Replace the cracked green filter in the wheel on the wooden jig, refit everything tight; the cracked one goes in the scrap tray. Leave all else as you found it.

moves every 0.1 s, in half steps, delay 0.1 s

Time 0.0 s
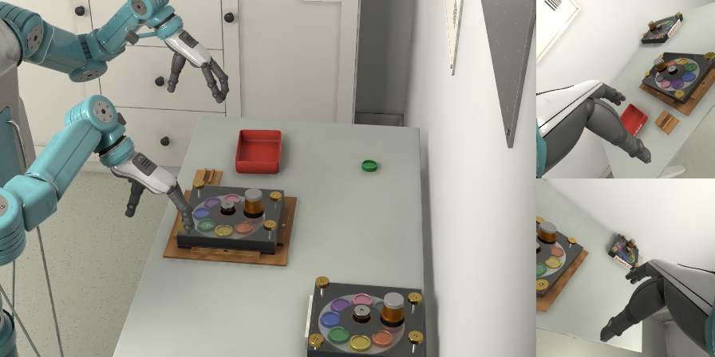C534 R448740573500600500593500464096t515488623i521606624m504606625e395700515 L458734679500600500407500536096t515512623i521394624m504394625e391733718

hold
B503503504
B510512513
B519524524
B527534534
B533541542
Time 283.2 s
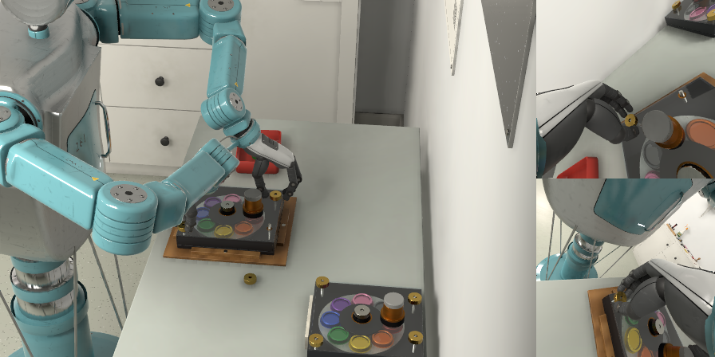C534 R455769607500600499451500587016t515532623i524563625m507562625e442706528 L501769633499600499401499486028t515475624i524432626m506432625e471703704

R498500498500594500500 L498502500502404500500
R498500500502586500500 L500502500502414500500e495516426
R498500500502580500500e468514474 L500502500502422500500e493494432
R498500500500576500500 L500500500500426500500e494484434
R498500500500574498500 L500498500500426500500t500498501i500503500m500502500e491486443
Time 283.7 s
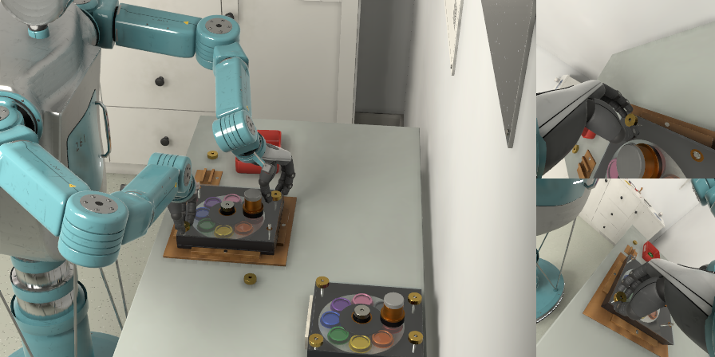C534 R455769607499600500528500596016t515532623i524563625m507562625e432702517 L501769633500600500442500419028t515475624i524432626m506432625e471707683

R498500500500574498500 L500500500500428500500t500498500i500503499m500502499
R500500500502568498500t502509497i499495498m499495498 L500502500500434500500t501493499i499505499m500504499e485526458
R500500502502542500500t501503499i499498499m500498499 L498504500500460500500t500496500i500504500m500505500
R500500502500510500500t500499500i500501500m500501500 L500502500500490500500t500497500
R500498500498474500500t500499500i500502500m500502500 L502500502500526500500i500500499m500499500
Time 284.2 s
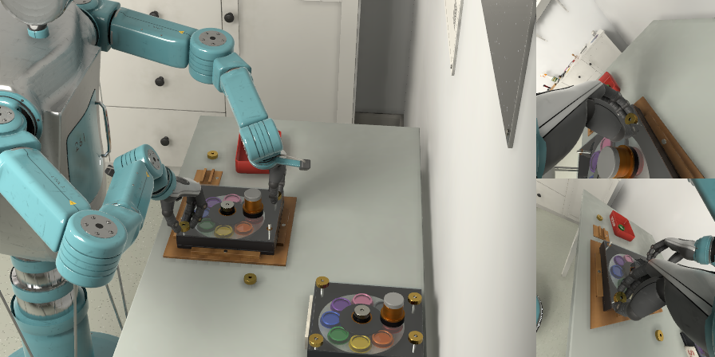C534 R455769607500600501572500570017t515530624i524563625m506562625e430712517 L501769633500600500489500401019t515471624i524436625m506436625e468709672

R500498500498446500500t500499500i500502500m500502500 L502500500500554500500t501493498i499502499m500500499e512476533
R500498500500432500500t500498500i500503500m500503500 L500500500500570500500t501491497i499503499m500502498e515462542
R500498500502426500500 L498500502500574500500t500490497i499504499m500504498
R500498500502424500500m500502500 L500500502500576500500t500490497i499505499
R502500502500422500500 L500500502500578500500t499488496i499506498m500504498
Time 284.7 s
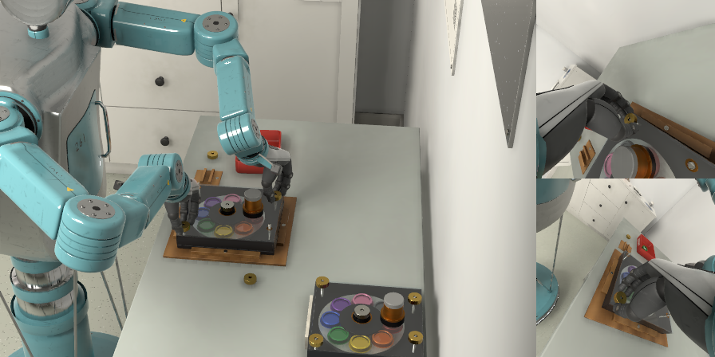C534 R455769607500600500528500596023t515528624i524567625m506566625e431704516 L501769633500600500441500419017t517469624i523437625m507437624e471703679

R502500500500416500500t500499500m500502500 L500500502500584500500
R500500500500410500500t500498500i500501500 L500500502500590500500t499487496i500507498m499506498
R496500502500400500500t500498501 L502500502500600500500m499505499
R496500502500390500500 L502500502500610502500e495476589
R498498502500384500500 L502500502500616502500
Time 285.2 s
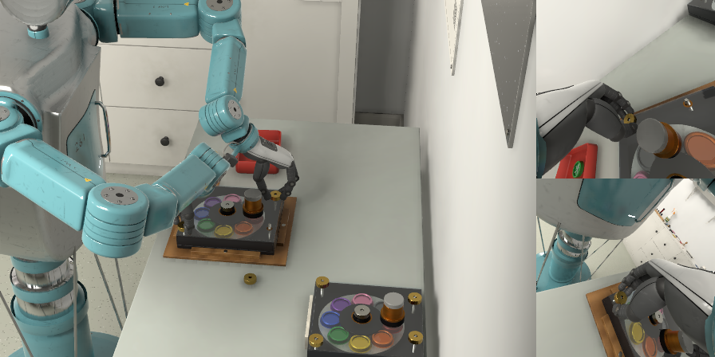C534 R455769607500600500449500586027t515526624i524568625m506568625e439704524 L501769633500600500401500487016t516469623i524438625m506437624e472698697

R500500502500384500500 L500500502500616500500e484478585
R500500502500392500500 L501500504498606500500
R500500500498406500500e538494578 L500500502498594500500
R500500498498422500500 L502500502498580500500
R502500500500434500500 L502500502500568500500
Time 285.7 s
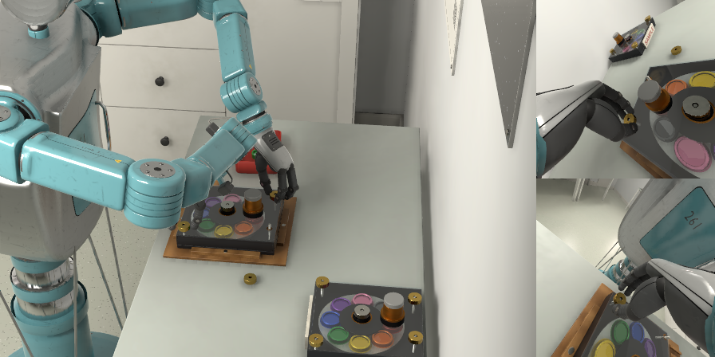C534 R455769607499600500400499510027t515526625i524568625m506568625e452706545 L501769633500600501431499572016t515469623i524438625m506437625e469692715

R500502500500442500500 L502500502500558500500
R500502500500446498500e513490539 L504500499500554500500e500512502
R500500500500448498500 L504500499500552500500e500552514
R500500500500444498500t501502500i500497501m500498501 L502500500500558500500e500582514
R500502500498430500500t501505499i499499500m500499500 L502502500500570500500e500590498
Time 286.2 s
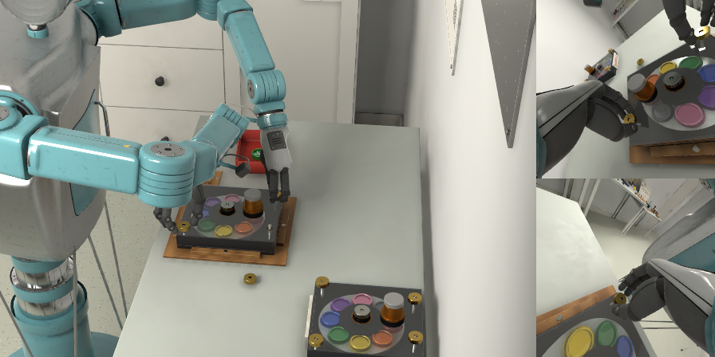C534 R455769607500600500409500459027t515526625i524568625m506568625e456704556 L501769633500600501476499597016t516469624i524438625m506437625e468693717

R500504500498426500500t500503500i500498500m500498500 L502500500498574500500t500491498i499504499m500504499
R500502500500454500500t499500500i500497500m500498500 L502500500498550500500t500497500i500501500m500501500
Rt500505499i500497499m500498499 Lt500501500i500499500m500499500
Rt501510497i499495498m500496498 Li500499500m500498500
Rt502515496i499494498m500494498 L500502500500498502500t500501500i500498500m500498500
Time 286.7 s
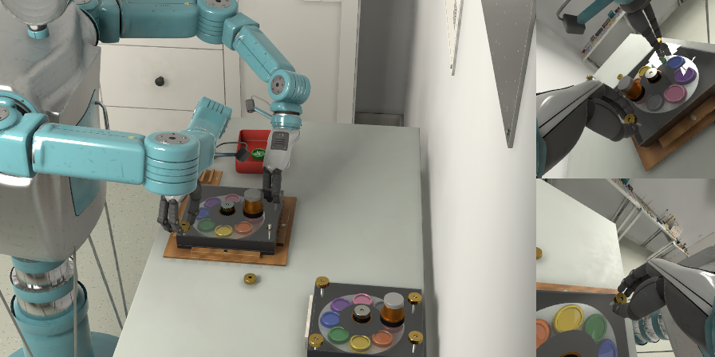C534 R455769607500600500432500427022t515528624i524564625m506565625e457703562 L501769633501600500516500599018t516470624i524437625m506437625e469707714

R500500500i499495499 Lt500502500i500497500m500497500
Rt501514496i499495499
Ri499494499m500496499 L500500498
R500500498500524500500t502514496m500495499 L500500500500478500500i500498500m500499500
R500498498500558500500 L502498500502442498500t499501500e495460527
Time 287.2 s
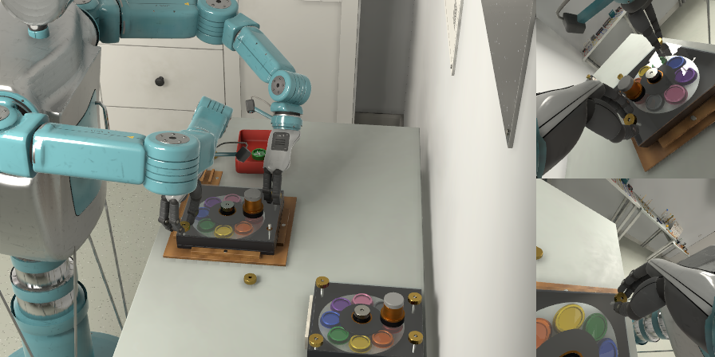C534 R455769607500600500431500428017t515531624i523562625m506562624e457703562 L501770633500600500514500599024t516473624i524434625m506433625e469707714

R500498500500576500500 L500496500502424498500e497434525
R500500498500574500500 L498496498498428500500t499502500m500499500
R500500498500566500500e489504459 L496500501498434502500e499462504
R500500500500566500500 L498500500498434502500i499499500e497502506
R500500500500570500500 L500498498500430500500
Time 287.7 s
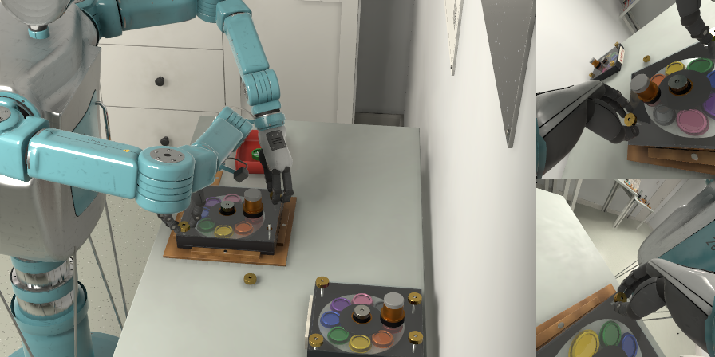C534 R455769607500600499402500481017t514531624i523562625m507562625e455706554 L501769633500600501455499589027t515474624i524433625m506432625e468695718

R500500500500578500500 L502500500500422498500
R500500500502584500500e471502431 L504498498500414498500
R500500500502596500500 L502498498498402498500
R500500500500608500500 L502498498500390500500
R500500500500616500500e443490415 L502500500500384500500e517522411
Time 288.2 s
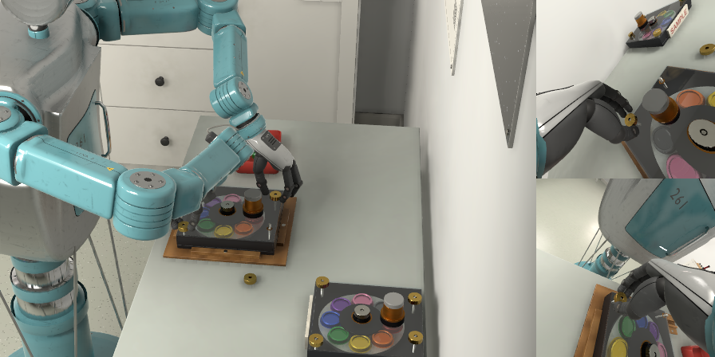C534 R455769607500600500416500555016t515531624i524562625m507562625e448706538 L501769633499600500406499533028t515475624i523432625m506432625e469702714

R500500500500616500500 L500500500500384500500e512514402
R502500500500606500500 L500500500502392498500e506510402
R502500500500596500500 L500500500502402500500
R502500500502588500500 L500502500502412500500
R500500500502580500500e468510472 L498502500500420502500e493504432
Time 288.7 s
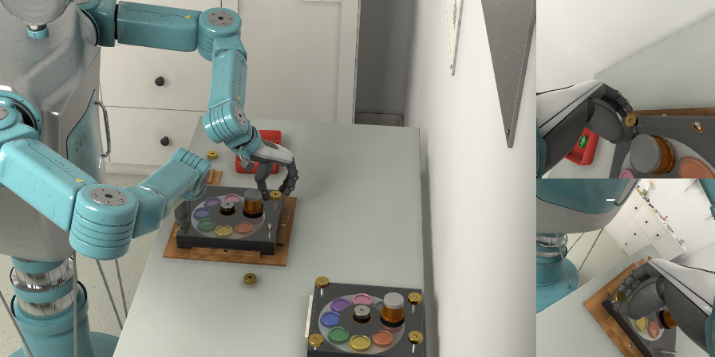C534 R455769607500600499489501599016t515531624i524563625m507562625e436702520 L501769633500600500414500448028t515475624i523432625m506432625e472707691

R500500500500576500500 L498502500500424500500e494484436
R500500500500574500500e480546488 L500500500500426500500e492480438
R502500500500574500500 L500500500500426500500t500499500i500499500
R502502500500574500500t502512497m499495498 L500500500500428500500t501495499i500501500m500502500
R502500502500552498500t501505499i500497499m500498499 L500504500500450500500t500497500i500502500
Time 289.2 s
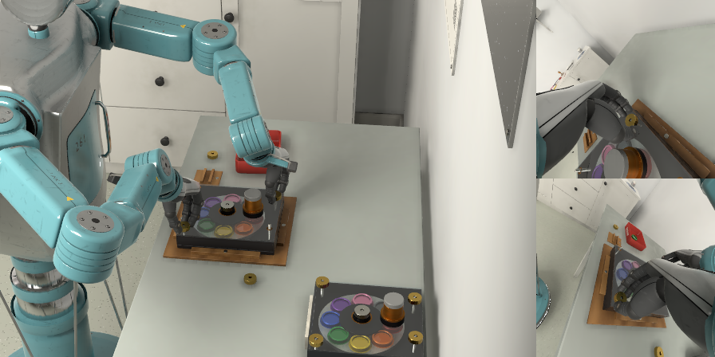C534 R455770607499600500560500580016t515531624i524563625m507562625e430709516 L501769633500600499475499403028t515474624i523431625m506432625e470706676

Rt500499500i500501500m500501500 L500502500502482500500t500497500i500504500m500504500
R502500500500484500500 L500500500500518500500t500502501m501504501
R500498500500452502500t500499499i500502500m500502500 L502500500500548500500i500504500m501504500
R500498500500434500500t500499500i500502500m500503500 L502500500500566500500t500499500i500499500m501500500e513474541
R500498500500428500500t500497500i500503500m500504500 L500500500500572500500t501492499i500502500m500502499
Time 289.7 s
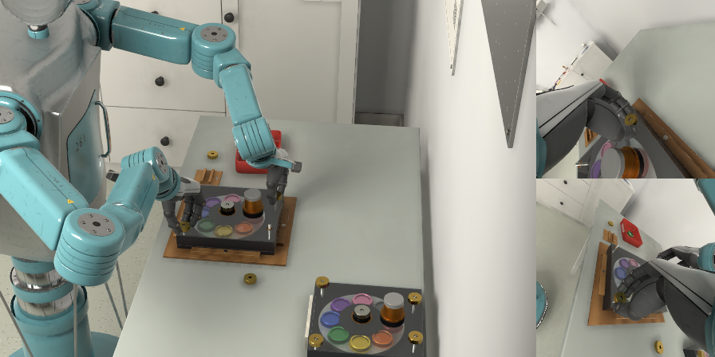C534 R455769607500600500555500584021t515529624i524565625m506564625e430711516 L501769633499600500468500405022t515473625i523436625m507437625e469707674

R500500500500426500500 L500500500500576500500t501486497i500505499m499505498e512468551
R502500500500422500500 L500500500500578500500t501485495i499507498m499507497
R502500500500418500500t500499500i500501500 L502500502500582500500
R502498502500412500500 L502500502500586500500t500486496i499507498m500507498
R498500502500402502500t500499500m500501500 L502500500500594500500
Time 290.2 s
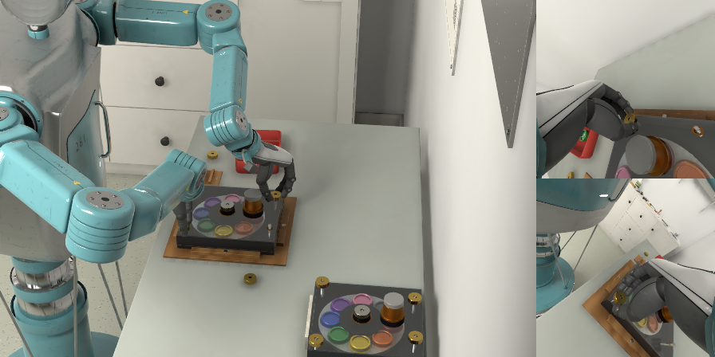C534 R455769607500600499489501599026t515526624i524568625m506568625e434702519 L501770633500600500414500449016t516469624i523437625m506438624e472700688

R498500502500392502500e552518562 L502500500500604502500
R498500502502386502500 L502500500498612502500
R500498500500384500500e557506585 L500500500498616502500e485480591
R500500500500390500500 L500500500498610500500
R500500500500400498500e540494580 L500502500500598500500t500488497i499505499m500506498e486474546
